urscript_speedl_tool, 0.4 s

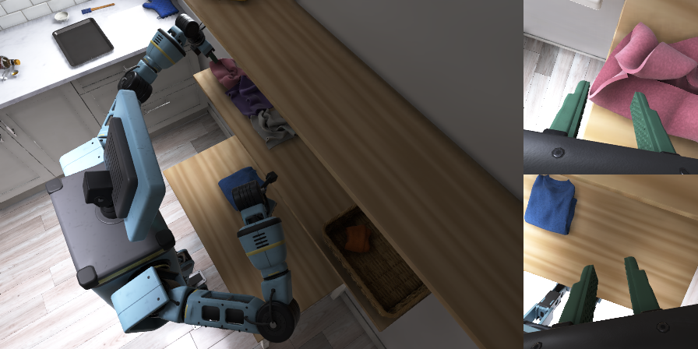R -13 987 455, 15 94 30, 89 0 -45, 30. L -231 1023 1188, 31 92 25, 61 0 -79, 44. Base. Camera 2236, -1 87 50, 100 1 0

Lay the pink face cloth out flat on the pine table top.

speedl(in_tool([0.000, 0.000, 0.000, 0.00, 0.00, 0.00]), a=5) # right
rq_move(186) # right
speedl(in_tool([0.002, -0.003, 0.076, 0.00, 0.00, 0.00]), a=5) # left
rq_move(153) # left
set_base([0.000, 0.000, 0.000])
